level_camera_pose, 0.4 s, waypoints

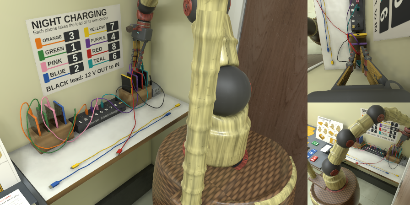R -80 494 1213, -17 97 -15, -72 -2 70, 11. Base. Camera 695, 0 51 86, 100 0 0
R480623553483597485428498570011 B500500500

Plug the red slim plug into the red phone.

R480627553483597485428498570006
